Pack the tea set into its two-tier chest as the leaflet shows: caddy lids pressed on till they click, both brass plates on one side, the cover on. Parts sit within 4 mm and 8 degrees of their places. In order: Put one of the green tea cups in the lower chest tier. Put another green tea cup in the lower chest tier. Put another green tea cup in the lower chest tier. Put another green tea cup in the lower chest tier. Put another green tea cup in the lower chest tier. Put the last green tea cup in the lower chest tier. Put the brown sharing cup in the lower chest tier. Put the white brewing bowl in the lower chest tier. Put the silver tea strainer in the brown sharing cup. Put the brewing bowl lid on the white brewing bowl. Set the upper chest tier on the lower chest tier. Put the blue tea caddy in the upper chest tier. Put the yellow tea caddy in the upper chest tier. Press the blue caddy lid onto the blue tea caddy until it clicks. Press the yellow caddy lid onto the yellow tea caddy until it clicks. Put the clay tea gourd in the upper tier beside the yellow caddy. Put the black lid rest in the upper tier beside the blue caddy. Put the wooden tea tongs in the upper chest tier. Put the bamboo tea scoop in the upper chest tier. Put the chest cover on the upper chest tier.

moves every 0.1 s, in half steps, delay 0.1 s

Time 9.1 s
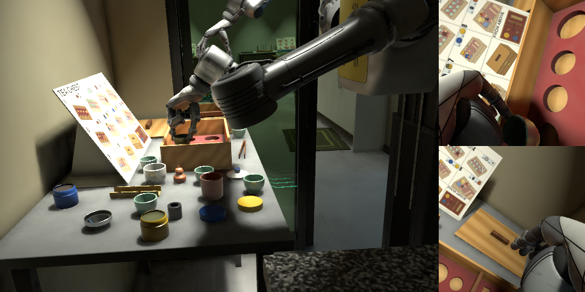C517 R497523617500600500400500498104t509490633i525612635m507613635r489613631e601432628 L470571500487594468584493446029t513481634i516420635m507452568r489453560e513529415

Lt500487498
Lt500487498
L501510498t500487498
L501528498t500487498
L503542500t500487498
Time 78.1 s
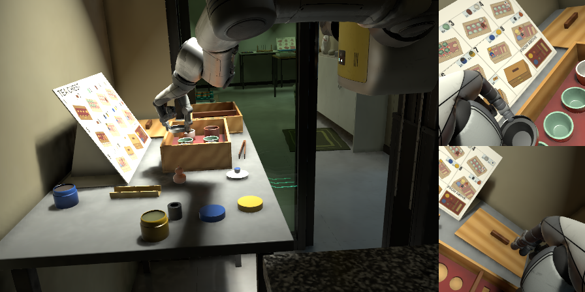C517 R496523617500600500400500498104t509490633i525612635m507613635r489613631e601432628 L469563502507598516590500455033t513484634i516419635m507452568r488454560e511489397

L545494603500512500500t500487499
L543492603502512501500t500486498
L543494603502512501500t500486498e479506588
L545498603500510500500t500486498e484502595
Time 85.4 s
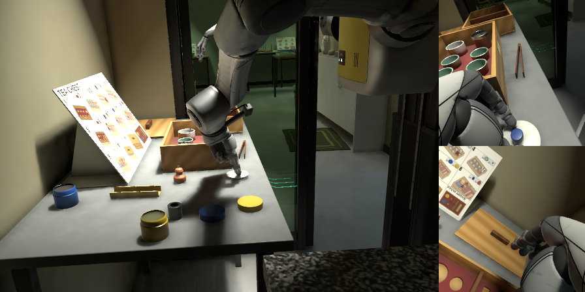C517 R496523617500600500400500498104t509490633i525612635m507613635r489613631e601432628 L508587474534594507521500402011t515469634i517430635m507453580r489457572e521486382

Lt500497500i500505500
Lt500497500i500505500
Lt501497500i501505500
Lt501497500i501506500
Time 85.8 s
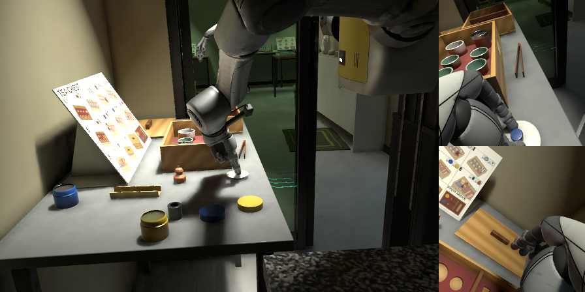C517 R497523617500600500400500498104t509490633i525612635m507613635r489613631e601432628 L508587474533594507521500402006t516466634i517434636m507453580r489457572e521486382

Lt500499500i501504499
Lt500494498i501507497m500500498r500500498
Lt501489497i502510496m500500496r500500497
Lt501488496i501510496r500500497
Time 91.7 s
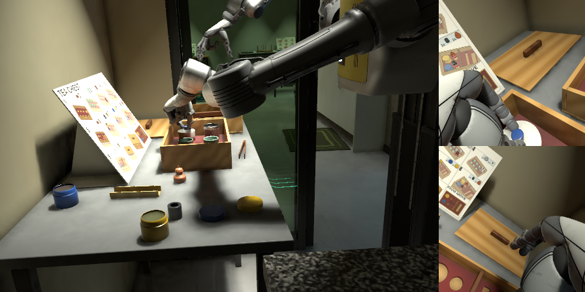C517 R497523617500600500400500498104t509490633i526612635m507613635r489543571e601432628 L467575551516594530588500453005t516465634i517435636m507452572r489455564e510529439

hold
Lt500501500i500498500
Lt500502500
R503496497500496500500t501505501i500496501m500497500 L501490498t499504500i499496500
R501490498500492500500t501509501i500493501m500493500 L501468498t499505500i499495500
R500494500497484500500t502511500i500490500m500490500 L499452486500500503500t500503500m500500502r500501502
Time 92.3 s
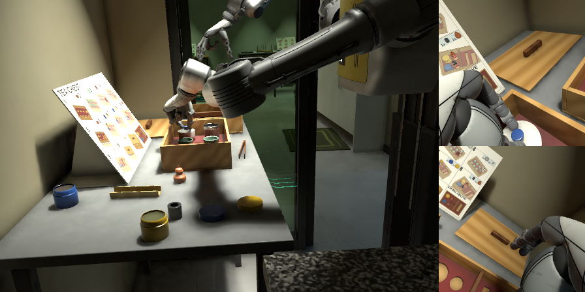C517 R497523617500600500400500497104t509491633i526611635m507612635r489543571e601432628 L467575551516594530588500453009t516468634i517433636m507452572r489455564e510529439

R500506500496474502500t502510500i500490500m500489500 L493452462497500503500t500499500r500501505
R500518500496466502500t502509500i500491499m500489500 L484462436495500503500m500500502r500501506e490466451
R498524499497462500500t502510500i500491500m500489500 L477470411492500506500t500499500i500501500m500500502e494466431
R498530499496462499500t502511500i500490500m500489500 L473476397491500508500m500500502r500500503e500472421
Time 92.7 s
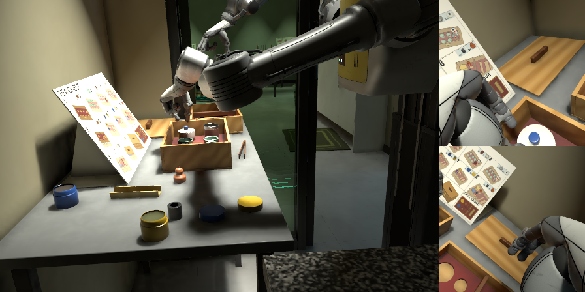C517 R496525618500600497403499477075t511505634i526597635m506597635r489543571e601442636 L464565542513595528589501454012t515469634i516429636m507452574r489456569e508522428

R498532499496462499500t502511500i500489500m500489500 L471480390491500508500m500500502e504472419
R498532499496462499500t502510500i500489500m500489500 L471482387491500508500m500500502e507470422
R497532500496462499500t502509500i500489500m500489500 L470482389491500508500m500500502e512470423
R497532500496462499500t501509500i500489500m500489500 L471484390491500508500m500500502e515472428
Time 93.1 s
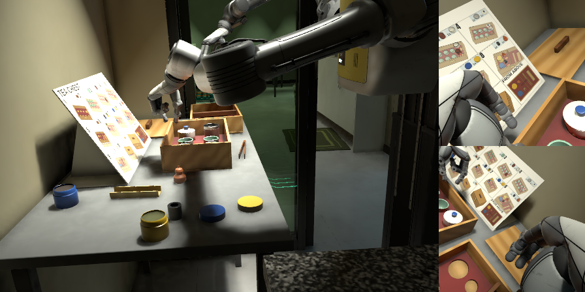C517 R495531618501600494411498454052t513517634i526585636m506585635r489543571e598452642 L458562522508597522589504454012t515469634i516430636m507453576r489456571e509518414

R499532502497462497500t501507500i500495500m500495500 L471484390491500508500m500500502e518472431
R499532502497464497500t500502500i500496500m500496500 L471484390491500508500m500500502e522468429
R498532499495464496500t500499500i500499500m500499500 L472486388489500506500m500500502e525468432
R498532499495462496500t500503499i500496499m500496499r500500499 L471484390490500505500m500500502
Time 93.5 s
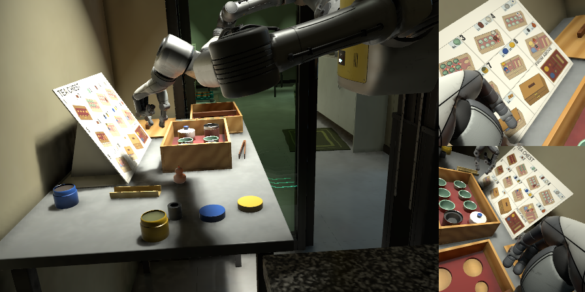C517 R494540618505599491429497429034t514525634i526575636m506575635r489543571e590467647 L451559495501599515588506454012t515469634i517430636m507453579r489456571e515510394

R497532500497462497500t500500501i500499500m500499500r500500501 L470484392491500508500
R497534500497462497500t500501500i500499500r500500501 L471486390491500508500
R497532497498462496500t500506499i499497499m500497499r500500499 L471488390491498508500
R497532497498464496500t500501500i500501500m500501500r500500499 L476492402492498506500
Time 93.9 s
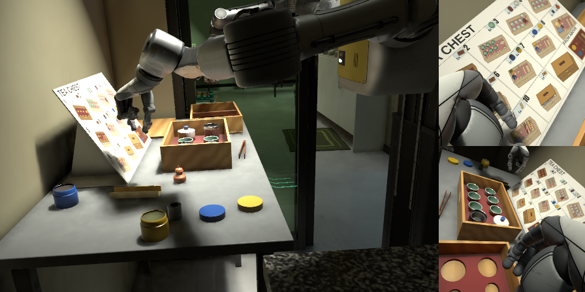C517 R494546618509599490449496414032t514526634i526574635m506574635r489543572e584477649 L445556475496600509588508453012t515469634i517430636m507453580r489456571e520506384

R497532500497464495500r500500499 L482500426493500505500e519484472
R497534500498462496500r500500501 L490502454496500505500e510490485
R496534499500462494500 L496500480
R496534499500464494500
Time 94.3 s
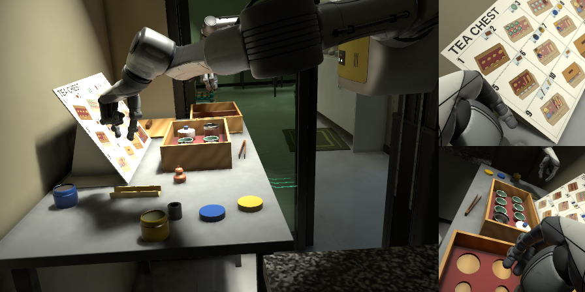C517 R493553618514599491474495404031t515527634i526574635m506574635r489543571e574490648 L440556459492600505588509453012t515469634i517430636m507453580r489456571e525503377

R497534497500464494500
R498534499501468496500
R500530497501476496500
R500520497501484498500
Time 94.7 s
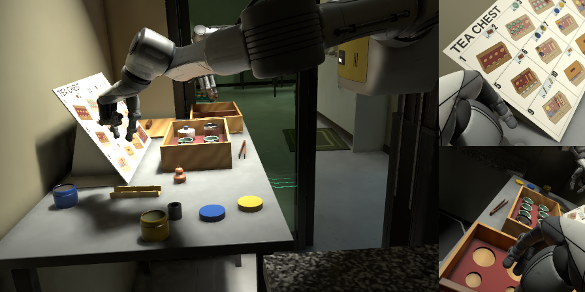C517 R492561618520598494500494400032t515527634i526575635m506575635r489543571e564500645 L440556458492600504588509453012t515469634i517430636m507453580r489456571e525503377

hold
hold
hold
hold
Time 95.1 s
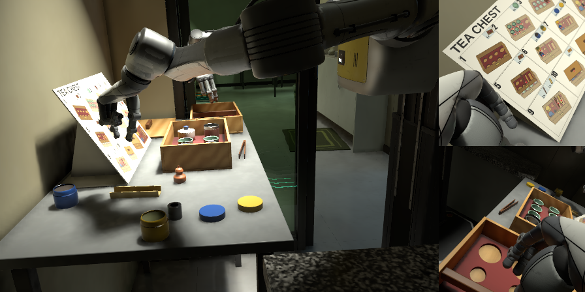C517 R492564618521598496507495400032t515527634i526575635m506575635r489543571e561503643 L440556458492600504588509453012t515469634i517430636m507453580r489456571e525503377

hold
R504496498
R505496497
hold
hold
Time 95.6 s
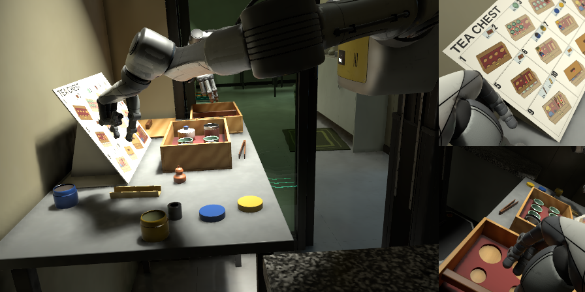C517 R492564618521598496507495400032t515527634i526575635m506575635r489543571e561502644 L440556458492600504588509453012t515469634i517430636m507453580r489456571e525503377

hold
R501516498
R501536498
R501554498
R503560500t500503500i500498500m500499500
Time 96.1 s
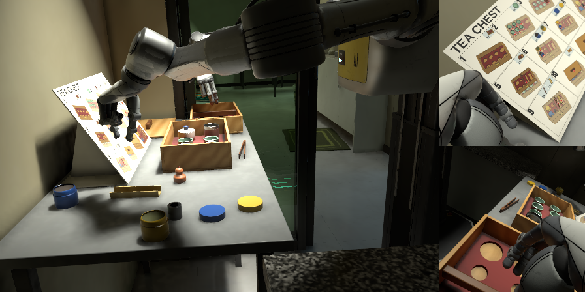C517 R492569618521598496507495400032t515527634i526575635m506575635r489543571e560506643 L440556458492600504588509454012t515469634i517430636m507453580r489456571e525503377

R501550498t501506500i500495500m500495500
R503530497e490512494
R503514497t501505500i500495500m500495500
Rt501504500i500495500m500495500
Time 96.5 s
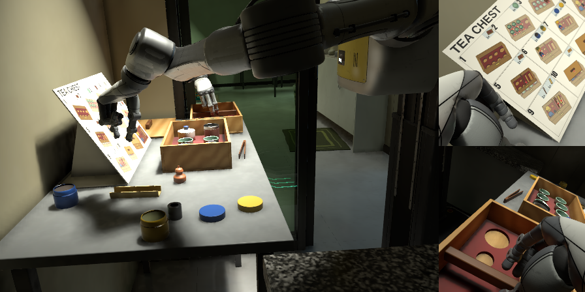C517 R492578618521598496507494400023t515532634i526571635m506571635r489543571e559510642 L440556459492600504588509453012t515469634i517430636m507453580r489456571e525503377

Rt501504500i500495500m500495500
Rt501504500i500495500m500495500
Rt501504500i500495500m500495500
Rt501504500i500495500m500495500
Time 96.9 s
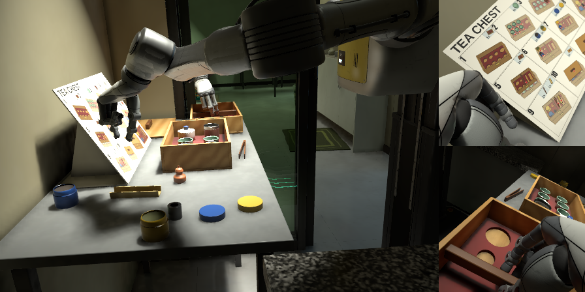C517 R492579618521598496507495400013t516536634i526565635m506565635r489543571e559509642 L440556458492600504588509453012t515469634i517430636m507453580r489456571e525503377

Rt500499500i500494500m500495500
Rt500505499i499498499m500499499
R503498500t501512496i498495497m500496497r500500497
Rt502520493i498493496m500494496
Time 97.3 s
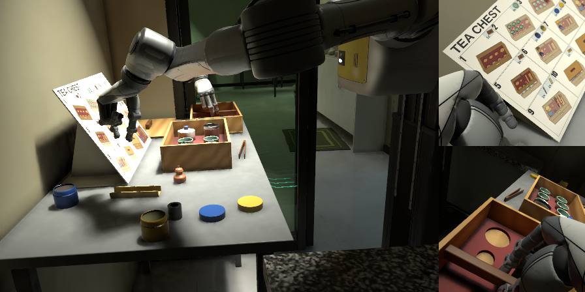C517 R492579618521598496507495400009t516536635i526561636m506562636r489543571e559509642 L440556458492600504588509454012t515469634i517430636m507453580r489456571e525503377

Rt502519493i498491497m500492496r500500497
Rt502518494r500500497
R503488497t501517494i498490497m499491496r500500497
R503472497t501517494r500500497
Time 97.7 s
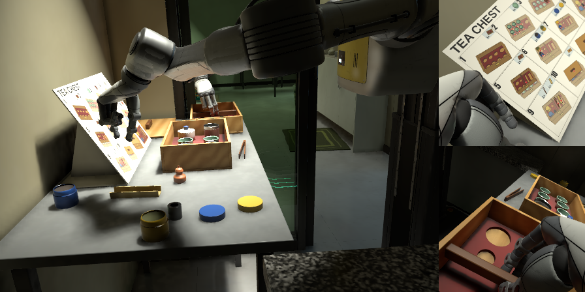C517 R492579619521598496507495400007t517539634i525562636m507562635r489544568e559509642 L440556459492600504588509453012t515469634i517430636m507453580r489456571e525503377

R501448496t501518493r500501497
R501422490t501518493r500501497
R500406479t501518493m500492496r500501497
R499406465t501518493r500501497
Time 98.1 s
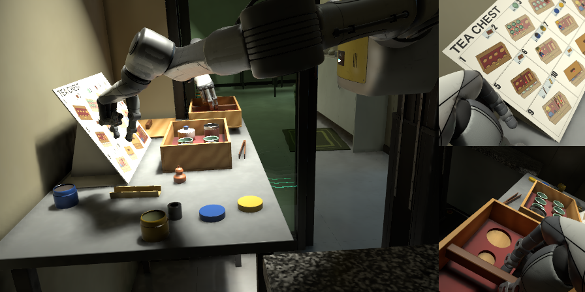C517 R492568617521598496507495400007t517539634i525562636m506562635r489545563e561503644 L440556459492600504588509453012t515469634i517430636m507453580r489456571e525503377

R495420445t501518493
R492440427498502499500t501518494r500501498
R491460413t501518494r500501499e477494490
R491478407t501518494e474502488
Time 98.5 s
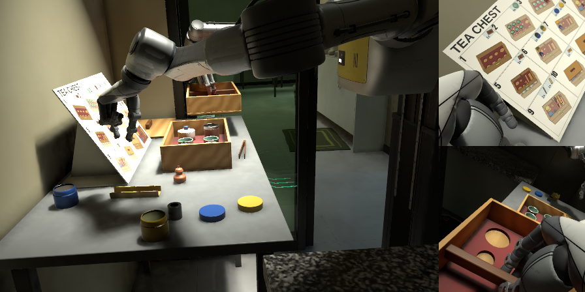C517 R490553605521598496506495400007t517538634i525562636m507562635r489546560e559499643 L440556458492600504588509453012t515469634i517430636m507453580r489456571e525503377

R489488403t501518494
R490492401t501518493
R490494401500502500500t501518494
R490494401t501518494
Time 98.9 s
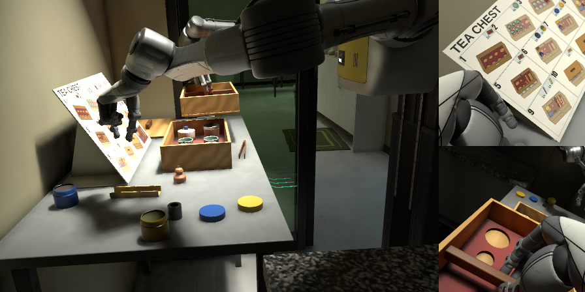C517 R488552587522598496506495400007t517538634i525562636m507562635r489546560e554501641 L440556458492600504588509453012t515469634i517430636m507453580r489456571e525503377

R490494401t501518494
R490496401t501518494e457520470
R489496403499502502500t501518493e452516466
R489494403t501518493e451516462
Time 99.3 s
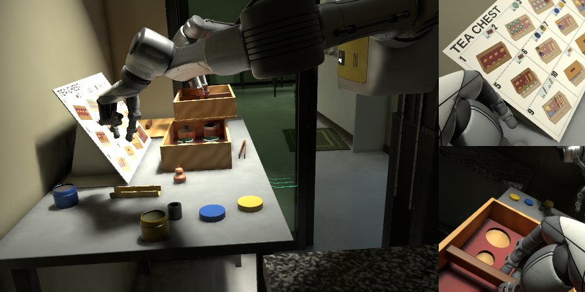C517 R485552567522598497505495400007t517538634i525562636m507562635r489546560e546505635 L440556458492600504588509453012t515469634i517430636m507453580r489456571e525503377

R491494404t501518493e449518458
R492494403t501518494i499491497e449518455
R492498403t501518494e450522451
R489498403t501518494e450518448
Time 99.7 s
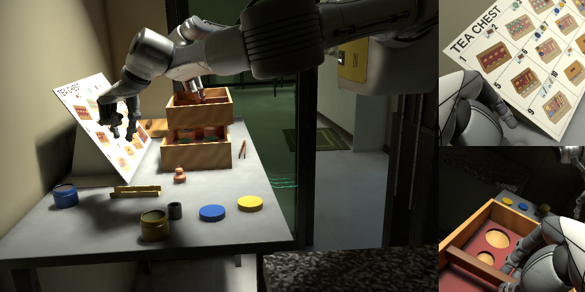C517 R482552547522598496504495400007t517538634i525562636m507562635r489546560e536508627 L440556458492600504588509453012t515469634i517430636m507453580r489456571e525503377

R490502414499502502500t501518494
R494506434t501518494i498492497
R497506460t501518494
R500500484t501518494
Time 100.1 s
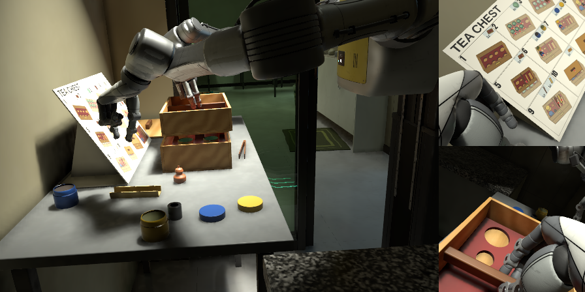C517 R480554528522598496504495400007t517538634i525561636m507562635r489546560e526512617 L440556458492600504588509453012t515469634i517430636m507453580r489456571e525503377

Rt501518493
Rt501518493 L503498500
Rt501518493
Rt501518494
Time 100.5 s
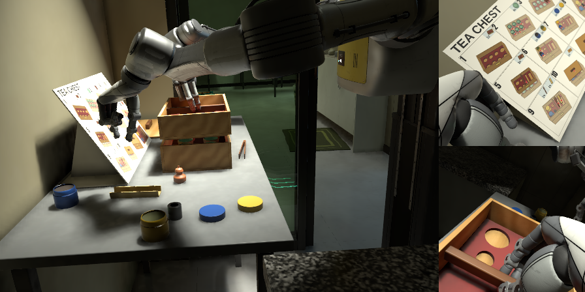C517 R480554527521598496504495400007t517538634i525562636m507562635r489546560e526512617 L440556458492600504588509453012t515469634i517430636m507453580r489456571e525503377

R503498500t501518494
R503508500497502503500t501518494
R503520500t501518494
R503522500497502503500t501518494
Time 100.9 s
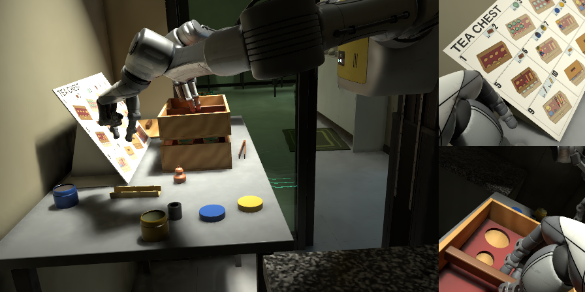C517 R480555527520598495503494400007t517538634i525562636m507562635r489546560e526513617 L440556458492600504588509454012t515469634i517430636m507453580r489456571e525503377

R503518500499500502500t501518494
Rt501518494
Rt501518493i499492497m499493497
R503498500t501518493
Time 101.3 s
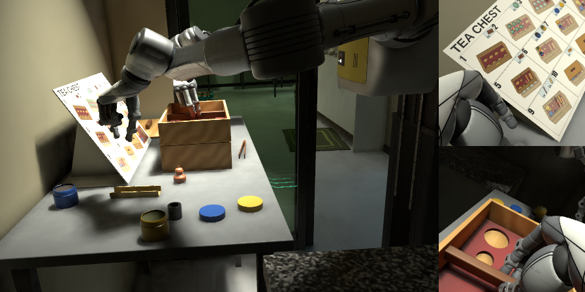C517 R480559527519598494503493400007t517538634i525561636m507562635r489546560e527515617 L440556458492600504588509453012t515469634i517430636m507453580r489456571e525503377

Rt501518493
R503500500t500514496i499494498m499494498
Rt500505499i500498499m500498499
R503498500t500499500i500501500m501500500
R503498500m500501500
Rt500499500m500501500
R503498500i500501500m500501500
Rt500498500i500503500m500503500
Rt499496500i500506500m500505500r500499503
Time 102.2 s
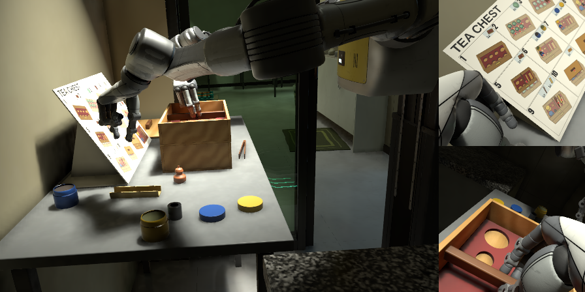C517 R480559527519598494503493400011t516536635i526563636m507563635r489546560e527515617 L440556458492600504588509454012t515469634i517430636m507453580r489456571e525503377

R503494500i500505500r500498506 L501496498t500501500i500498500
R503478500t500498500i500502500r500497507 L493488496501496498500t499505500i500495500
R500460500r500498507 L479484490503492500500t499508500i500492500
R493452505500502503500r500499505 L456500480506484500500t498510500i499489500
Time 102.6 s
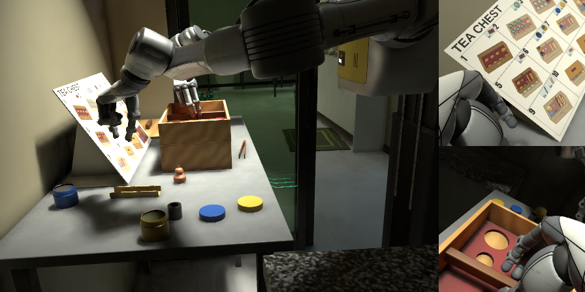C517 R480557527519598494503493400020t516532635i526568636m507568635r489543567e527514617 L438555458492600505589509455016t515472634i517427636m507453580r489456571e524502377

R482454511500506503500 L431522466511476499500t498511500i499489500
R457470529499512504500 L415538460514470499500t498511500i500489500
R432486544499518507500r500500501e500488503 L408544460514468502500t498511500i500490500
R419498554499522513500e500490503 L408546460513466503500
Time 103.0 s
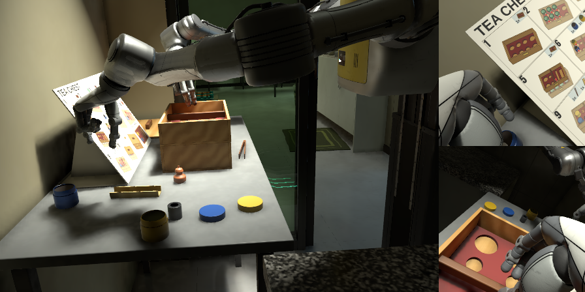C517 R475549530517598493498493400019t516533634i526568636m507568635r489543570e527510618 L426559452493599511595510469033t513483634i516415636m507453580r489456571e522507381

R413502557501524514500e500496500 L414546459513468503500
R413504557501524514500e492498493 L434542469509474505500
R413504557501524514500 L456534478506482505500
R416508554502524513500 L481520489
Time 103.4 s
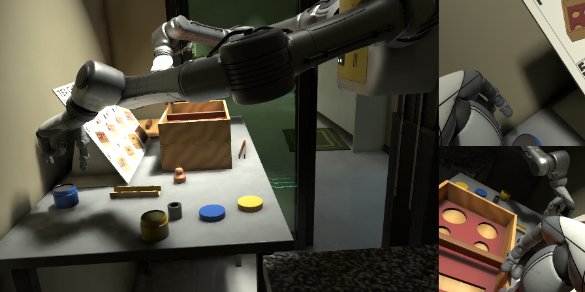C517 R454550543506599490481492402019t516533634i526568636m507568635r489543571e527509619 L406570444489598518599513493044t512491634i516408636m507453580r489456571e517516393

R424514548502522513500
R447522533502516510500 L503500500
R473528519502510507500
R489520506
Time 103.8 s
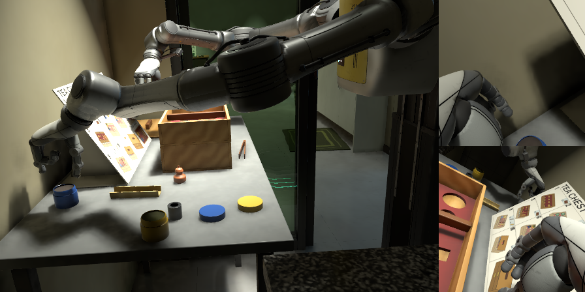C517 R440553552499600491469491405019t516533634i526568636m507568635r489543571e525510617 L404571443487598518599514495044t512491634i516408636m507453580r489456571e517517394

hold
hold
R504498498
hold
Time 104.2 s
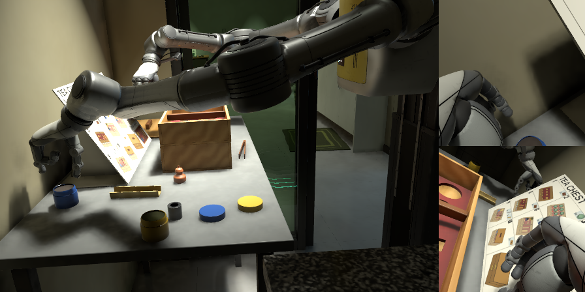C517 R438556553497600491467491406019t516533634i526568636m507568635r489543571e526511616 L404571443487598518599514495044t512491634i516408636m507453580r489456571e517517394

hold
hold
L503496500
hold
hold
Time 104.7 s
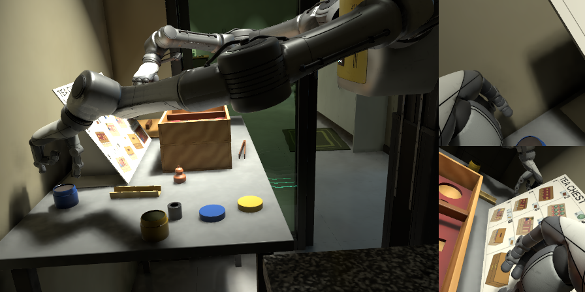C517 R438556553497600492467491406019t516533634i526568636m507568635r489543571e526511616 L404571444487598518599514495044t512491634i516408636m507453580r489456571e517517394

L503498500
hold
L503508500
L504526501
L506544500
L504558498e497528524
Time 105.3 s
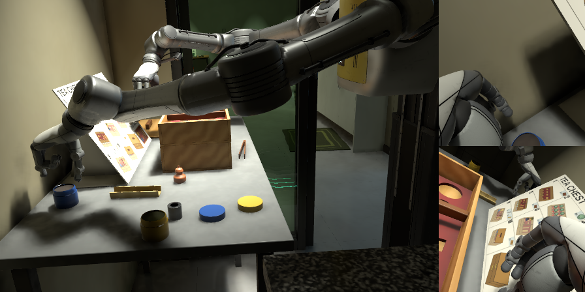C517 R438556553497600492467491406019t516533634i526568636m507568635r489543571e526511616 L405576444487598518599514495044t512491634i516408636m507453580r489456571e517520395

L503556500t500498500i500502500e496526526
L503540500t501495500i500505500
L504522498t501492500i500509500
L503508500t501491500i500510500
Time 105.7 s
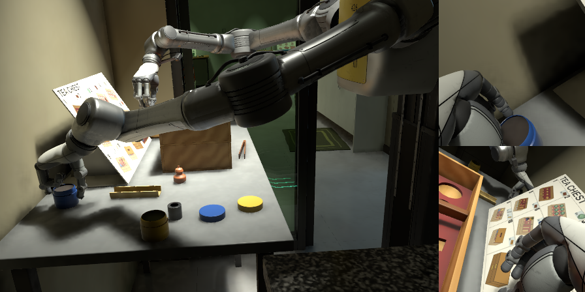C517 R438556553497600492467491406019t516533634i526568636m507568635r489543571e526511616 L404585444487598518599514495039t512488634i516412636m507453580r489456571e517524398

Lt501491500i500505500
Lt499503500
Lt500496499i501509498m500500499r500500499
Lt500489498i502517497m500500496r500500497
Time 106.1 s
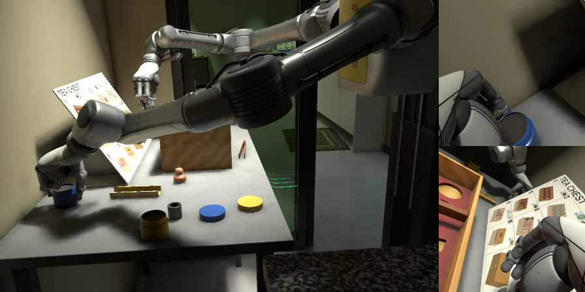C517 R438556553497600492467491406019t516533634i526568636m507568635r489543571e526511616 L404586444487598518599514495034t513485634i516418636m507453580r489456571e517524398

Lt501481497i502520496
L506488500t501480497m500500497r500500497
L506470500t501478496i502520496m500500497r500500497
L507444501500502500500t501478496m500500497r500500497
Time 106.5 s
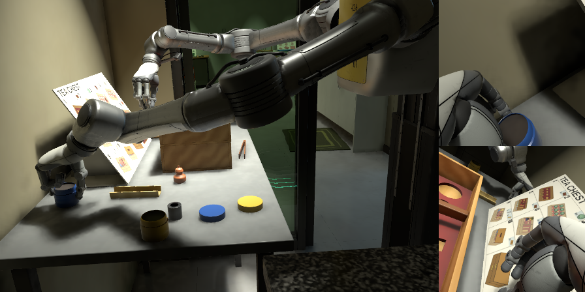C517 R438556553497600491467491406019t516533634i526568636m507568635r489543571e526511616 L405585444487598518599514495032t513484634i516420635m507453576r489456567e517524398

L516416506500506500500t501478497m500500497r500500497
L534402516500516500500t501479497m500500497r500499497
L554406526500526500500t501479497m500500497r500499497e508438454
L568422535501534498500t501479496m500500497r500499497
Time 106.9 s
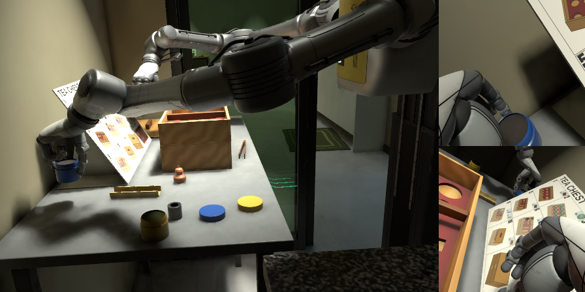C517 R438556553497600491467491406019t516533634i526568636m507568635r489543571e526511616 L411566447488597519598515485031t513484634i516420635m507453572r489455563e519513388

L575440539500538497500t501479496m500500497
L578456541500542497500t501479496m500499497r500499498
L578466541501542498500t501479497
L576474540501542498500t501479497
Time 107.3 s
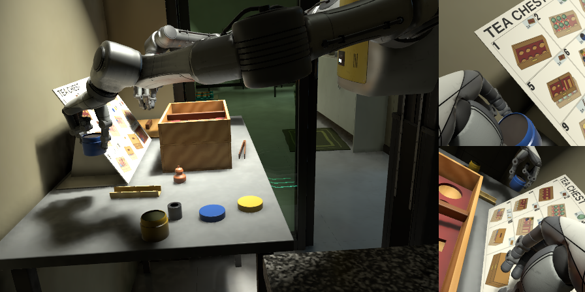C517 R438556553497600491467491406019t516533634i526568636m507568635r489543571e526511616 L425557454493598521591514461032t513484634i516420635m507452568r489454561e522506381

L574478540501542498500t501479497
L571482540501542498500t501479496
L571482540500542497500t501479496
L568484541500542497500t501479496
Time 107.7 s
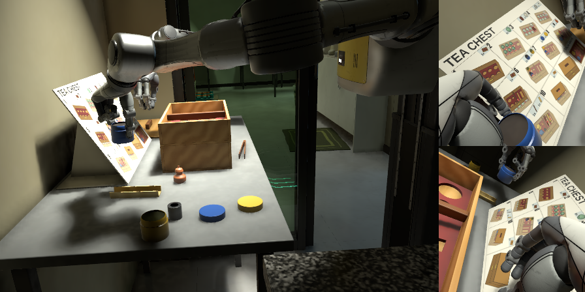C517 R438556553497600491467491406019t516533634i526568636m507568635r489543571e525511616 L442553464500598521573514434032t513484634i516420635m507452568r489454560e525500376

L567484539501540498500t501479496e492484506
L564484540501540498500t501479497
L561482537500542497500t501479497
L558482537500542497500t501479497
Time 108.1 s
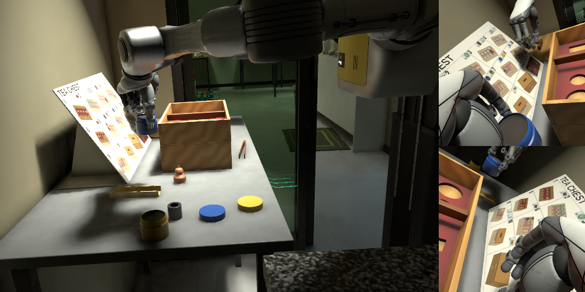C517 R438556553497600492467491406019t516533634i526568636m507568635r489543571e525512616 L453550471506598521554514417032t513484634i516420635m507452568r489454560e525498376

L556484536501542498500t501479496
L554484536501542498500t501479496
L551482536501542498500t501479496
L549482535501540498500t501479497
